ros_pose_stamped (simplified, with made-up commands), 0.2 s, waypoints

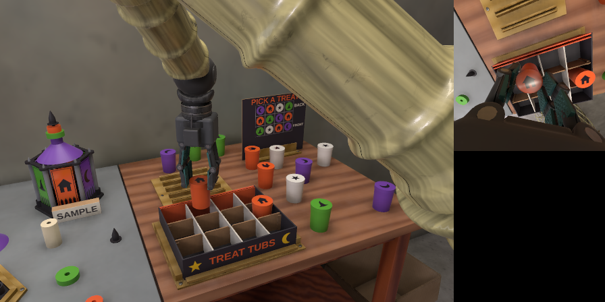R 553 -525 934, 0 0 -100, -100 -9 0, 47. Base. Camera 288 124 1302, 27 -87 -40, -96 -29 -1
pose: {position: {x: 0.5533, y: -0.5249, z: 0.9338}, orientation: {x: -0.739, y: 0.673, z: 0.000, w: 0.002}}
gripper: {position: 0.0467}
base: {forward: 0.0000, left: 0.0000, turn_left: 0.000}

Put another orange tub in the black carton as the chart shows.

pose: {position: {x: 0.5528, y: -0.5259, z: 0.9164}, orientation: {x: -0.740, y: 0.673, z: 0.000, w: 0.002}}
gripper: {position: 0.0413}
base: {forward: 0.0001, left: 0.0000, turn_left: 0.000}
